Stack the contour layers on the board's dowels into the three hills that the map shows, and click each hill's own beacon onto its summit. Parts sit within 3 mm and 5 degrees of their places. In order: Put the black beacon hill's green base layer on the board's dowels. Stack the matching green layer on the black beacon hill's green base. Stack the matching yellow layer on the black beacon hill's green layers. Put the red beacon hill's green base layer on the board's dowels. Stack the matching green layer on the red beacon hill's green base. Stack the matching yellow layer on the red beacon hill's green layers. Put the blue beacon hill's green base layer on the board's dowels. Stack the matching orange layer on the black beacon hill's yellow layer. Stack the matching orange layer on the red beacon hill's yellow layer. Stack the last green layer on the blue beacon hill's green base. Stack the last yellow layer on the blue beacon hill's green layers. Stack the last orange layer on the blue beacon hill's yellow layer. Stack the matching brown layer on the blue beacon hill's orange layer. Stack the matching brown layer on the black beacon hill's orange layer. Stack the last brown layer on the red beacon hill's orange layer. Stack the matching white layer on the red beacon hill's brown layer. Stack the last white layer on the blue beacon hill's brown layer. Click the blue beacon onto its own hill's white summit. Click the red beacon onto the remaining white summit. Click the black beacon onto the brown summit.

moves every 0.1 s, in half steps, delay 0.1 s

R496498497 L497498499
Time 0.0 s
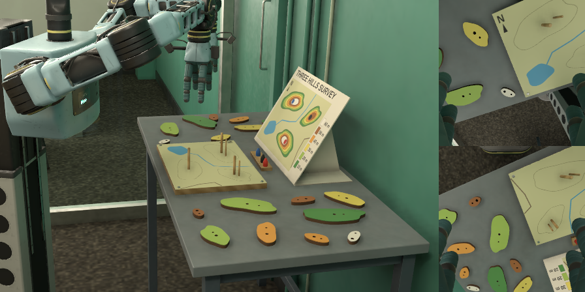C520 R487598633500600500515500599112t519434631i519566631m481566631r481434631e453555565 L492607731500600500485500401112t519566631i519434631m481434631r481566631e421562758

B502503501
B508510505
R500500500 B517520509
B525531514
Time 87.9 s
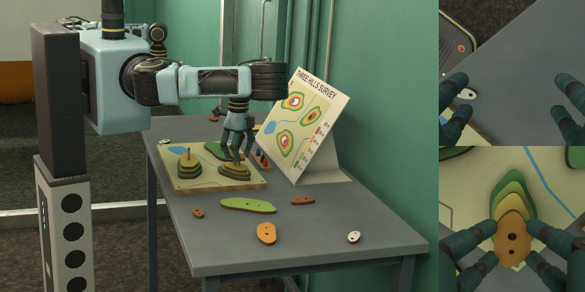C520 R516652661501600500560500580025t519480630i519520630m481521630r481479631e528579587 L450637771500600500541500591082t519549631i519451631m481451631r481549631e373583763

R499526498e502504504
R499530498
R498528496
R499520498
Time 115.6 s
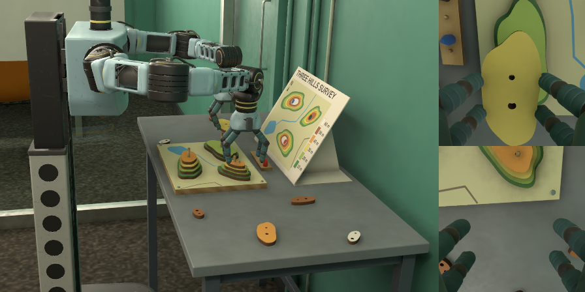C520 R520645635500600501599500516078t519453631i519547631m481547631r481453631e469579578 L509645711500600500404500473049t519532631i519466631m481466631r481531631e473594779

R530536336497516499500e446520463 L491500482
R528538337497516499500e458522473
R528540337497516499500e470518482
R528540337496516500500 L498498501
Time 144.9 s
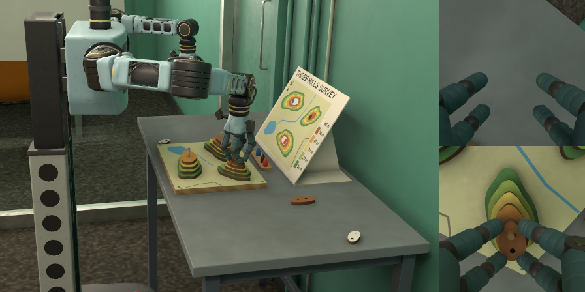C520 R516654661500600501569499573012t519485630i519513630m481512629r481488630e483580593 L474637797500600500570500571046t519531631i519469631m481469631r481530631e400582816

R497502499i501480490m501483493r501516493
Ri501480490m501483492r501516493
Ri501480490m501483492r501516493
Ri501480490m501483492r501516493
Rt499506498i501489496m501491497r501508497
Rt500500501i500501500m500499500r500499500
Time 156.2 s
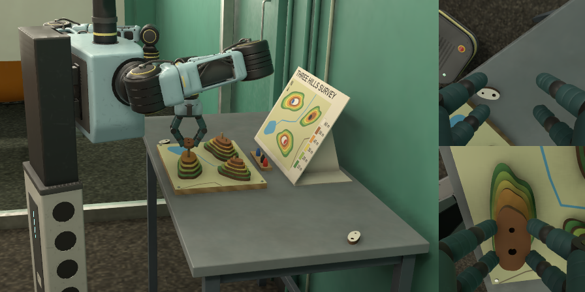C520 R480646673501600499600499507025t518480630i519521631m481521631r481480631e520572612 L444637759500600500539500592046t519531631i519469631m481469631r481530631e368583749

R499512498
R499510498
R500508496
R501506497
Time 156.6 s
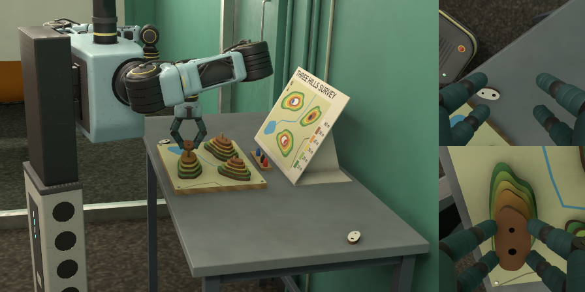C520 R480648673501600498600499507025t518480630i519521631m481521631r481480631e520573613 L444637759500600500539500592046t519531631i519469631m481469631r481530631e368583749

hold
hold
hold
R498508496
R498516496
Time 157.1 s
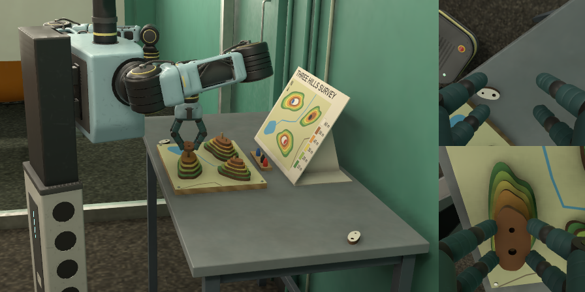C520 R480649673501600498600499507025t518480630i519521631m481521631r481480631e520573613 L444637759500600500539500592046t519531631i519469631m481469631r481530631e368583749

R498526496
R499530498
R499528498
R499520498
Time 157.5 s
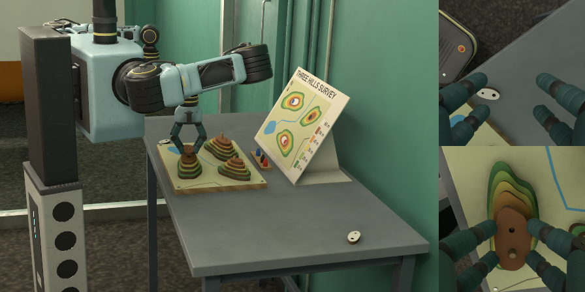C520 R480652673501600498600499507025t518480630i519521631m481521631r481480631e520575614 L444637759500600500539500592046t519531631i519469631m481469631r481530631e368583749

R498512496
hold
hold
hold
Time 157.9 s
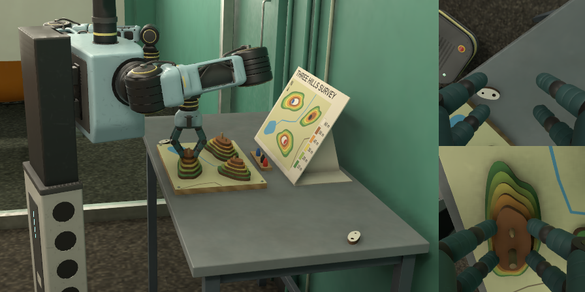C520 R480655673501600498600499507025t518480630i519521631m481521631r481480631e520576614 L444637759500600500539500592046t519531631i519469631m481469631r481530631e368583749

Rt500513496i500478491m500477490r500522491 L502502495500496500500t500495500i500505500m500505500r500495500
R499500498503500501500t500501500i500501500m500501500r500501500 L504506491500488500500
Rt500498500i500502500m500502500r500498500 L510518481500468500500t500498500i500502500m500502500r500499500
R501496497504500503500t500496500i500504500m500504500r500496500 L516530471500448500500t500496499i500508498m500507498r500493498
R501486497t500492500i500507500m500508500r500492500 L522542461500428500500t499500500i500502500m500501500r500499500
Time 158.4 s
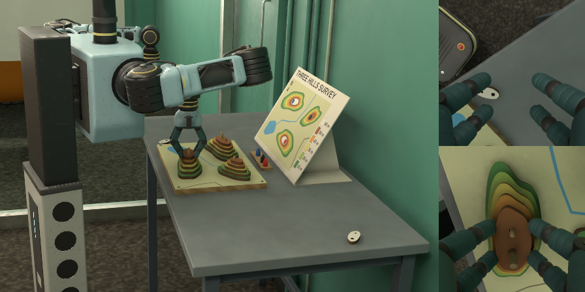C520 R480655673501600499600499507029t518478631i519524631m481524631r481478631e520576614 L444638758500600500534500594038t519527631i519472631m481473631r481527631e368583750

R501472497t500491501i500507500m500508500r500492500 L527548454500414500500t500494499i500509498m500509498r500491498
R499450498t500495501i500505500m500505500r500495500 L530552450500406500500t500500501i500499501m500499501r500501501
R500434496i500502500m500501500e500464487 L532552449500402500500
R504442491 L531552447499402498500
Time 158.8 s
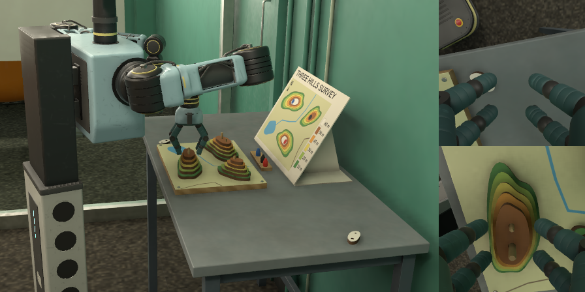C520 R480652673500600500600500507044t518469631i519530631m481531631r481470631e521575612 L449645752500600500490500600029t519523630i519478630m481478630r481522630e373584752

R514462483500502500500 L531552447499402498500i500498500m500498500
R536484462500506500500 L528550451499410498500
R563498439500510500500 L526544456500420500500
R587508412500512500500 L519534467500442500500
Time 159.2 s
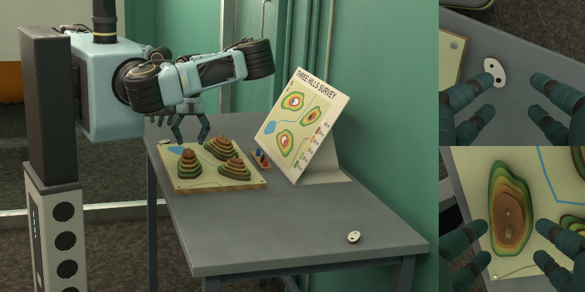C520 R482644671500600500600500506044t518470631i519530631m481530631r481470631e522571608 L454654744500600500440500580034t519525631i519475631m481475631r481525631e379587755

R603512397500514500500 L511520478502462499500
R614516387500516500500e511508351 L505510488
R616516383497518499500
R618518382497518499500
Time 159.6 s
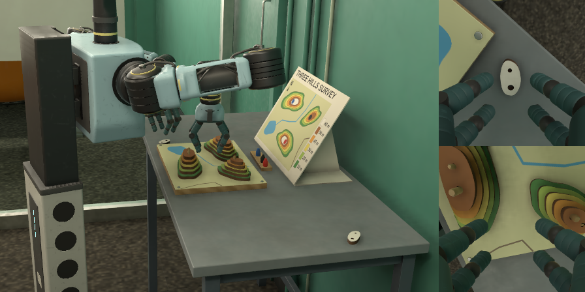C520 R498646657500600501600500499044t518470631i519530631m481530631r481470631e526572587 L456659740500600500421500561034t519525631i519475631m481475631r481525631e383589756

R618518382497518499500
R620518381497516499500
R620518381499516498500e457522382 L499498498500500500500
R619518379499516498500
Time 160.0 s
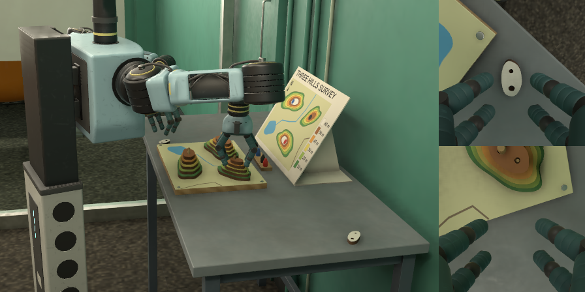C520 R517648638500600501599500489044t518470631i519530631m481530631r481470631e522575563 L456659739500600500420500560034t519525631i519475631m481475631r481525631e383590756

R618518382499518498500
R618518382497518499500
R620520381497518499500
R620520381497516499500
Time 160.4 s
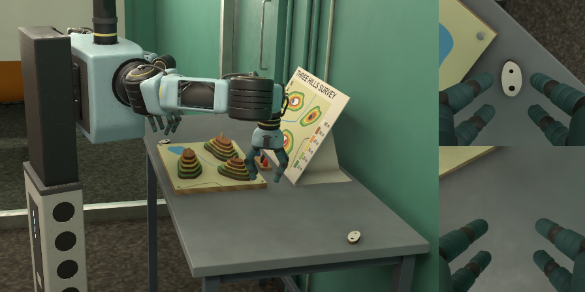C520 R536651619499600501598501479044t518470631i519530631m481530631r481470631e515579547 L456659739500600500420500560034t519525631i519475631m481475631r481525631e383590756

R620518381498516496500e479510473
R620518381498516496500e487504484
R620516381498518496500
R620518381499518498500
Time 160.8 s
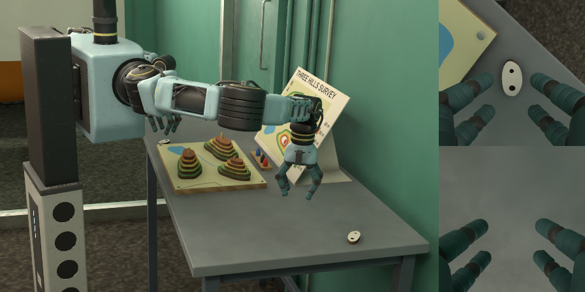C520 R556654600499600501596501471044t518470631i519530631m481530631r481470631e510582541 L457659739500600500420500560034t519525631i519475631m481475631r481525631e383590756

R619516384499518498500
R611516393498516496500
R597514405498512496500
R570510431496508497500
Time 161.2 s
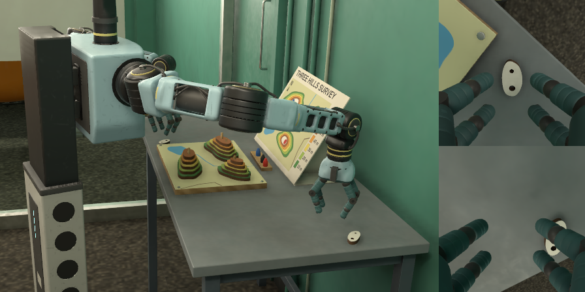C520 R575657582499600501592502461044t518470631i519530631m481530631r481470631e512583543 L457659739500600500420500560034t519525631i519475631m481475631r481525631e383590756

R544506456496506497500
hold
R509500491
hold
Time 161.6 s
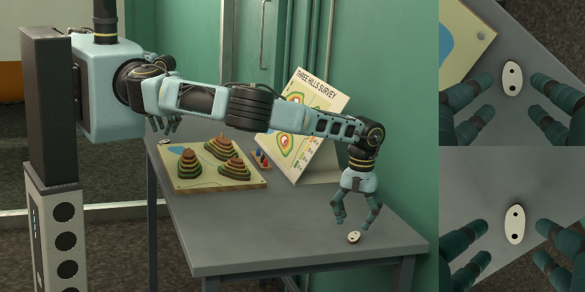C520 R584659573499600500590501457044t518470631i519530631m481530631r481470631e515584547 L457659739500600500420500560034t519525631i519475631m481475631r481525631e383590756

R499498498
hold
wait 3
R498498501 L496500502
hold
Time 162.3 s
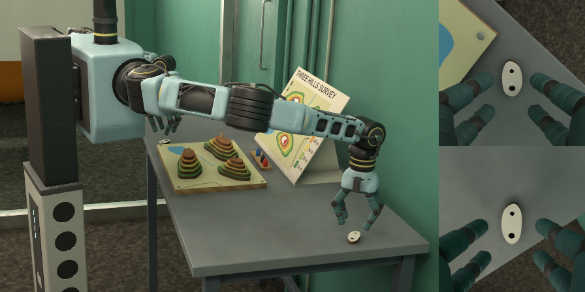C520 R584659572500600500590500457044t518470631i519530631m481530631r481470631e515584547 L457659739500600500420500560034t519525631i519475631m481475631r481525631e383590756

R496498502
hold
hold
hold
Rt500501500i500499500m500499500r500501500 L499514498
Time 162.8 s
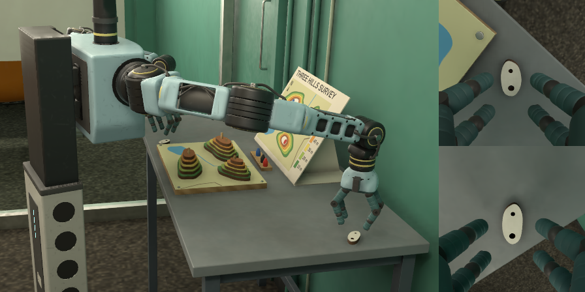C520 R584659573500600500590500457044t518470631i519530631m481530631r481470631e515584547 L456659740500600500420500560034t519525631i519475631m481475631r481525631e383590756

Rt500507498i500490498m500490498r500510498 L499532498
Rt500503500i500497500m500497500r500503500 L499548498
Rt500509498i500487497m500487497r500512497 L497554499
Rt500499501i500502501m500502501r500498501 L497546499
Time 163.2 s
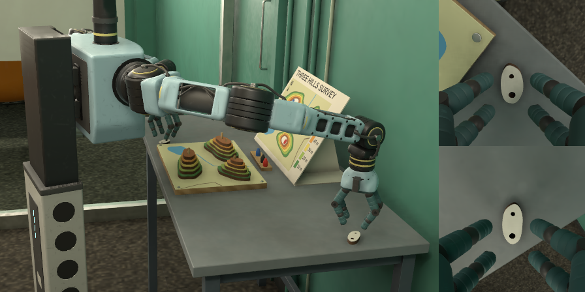C520 R584659573500600500590500457035t518474631i519525631m481525631r481475630e515584547 L456664739500600500420500560034t519525631i519475631m481475631r481525631e384591756

L497536499
Rt500496501m500506501 L497520499
Rm500503500 L497510499
hold
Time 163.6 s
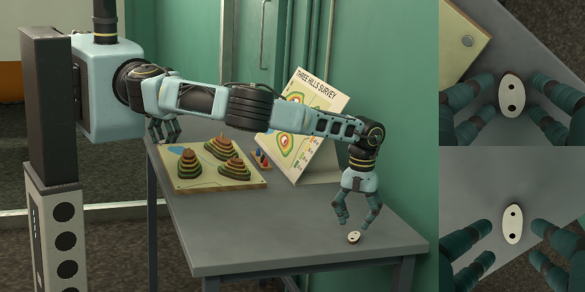C520 R584659573500600500590500457037t518473631i519526631m481526631r481474631e515584547 L456670739500600500420500560034t519525631i519475631m481475631r481525631e385592756

hold
Lt500494500i500506500m500506500r500494500
L498504501t500488500i500512500m500512500r500488500
hold
Lt500494498i500509497m500508497r500491497
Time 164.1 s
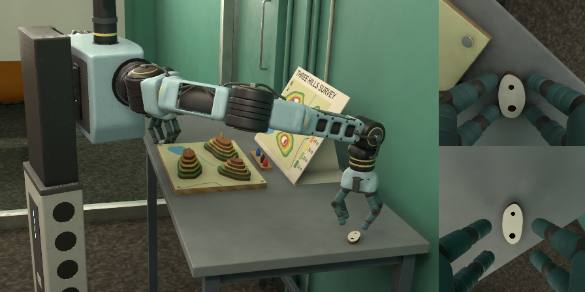C520 R584659573500600500590500457038t518473631i519527631m481527631r481474631e515584547 L456670739500600500420499560021t518518631i519481631m481481631r481518631e385592756

Lt500490495i500516493m500516493r500484493
Lt500486494i500522490m500522490r500478490
Li500520491m500520491
hold
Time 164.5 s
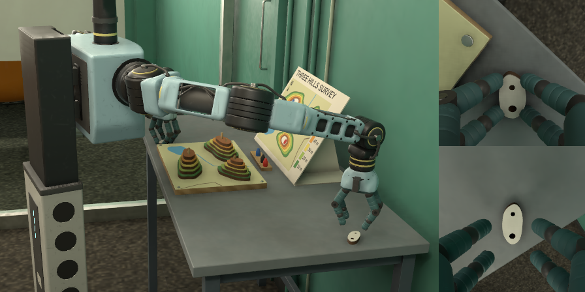C520 R584659573500600500590500457038t518473631i519527631m481527631r481474631e515584547 L457670739500600500420500560014t519515630i519485630m481485630r481516630e385593756

hold
L497492499
L497476499
L499444498
L498412496500502500500
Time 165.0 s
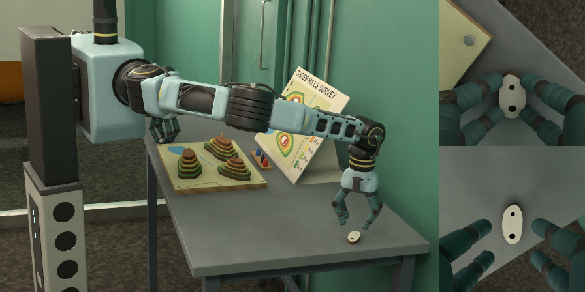C520 R584659573500600500590500457038t518473631i519527631m481527631r481474631e515584547 L457668739500600500420500560014t519515630i519485630m481485630r481515630e385592756

L503392485500514500500
L509386470500532500500
L518402445498560501500e535488511
L528424421498586501500
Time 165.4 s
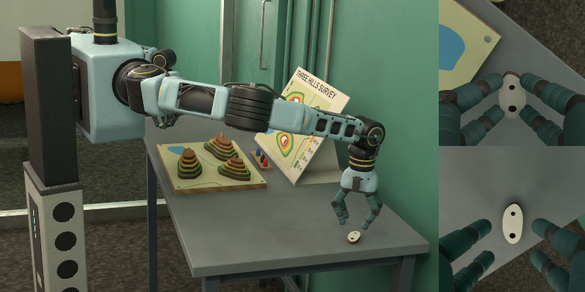C520 R584659573500600500590500457038t518473631i519527631m481527631r481474631e515584547 L457651737500600501427500568014t519515630i519485630m481485630r481515630e383589756

L532454403498604501500
L536476394500614500500
L536492390500618500500
L538500389500620500500e616516504
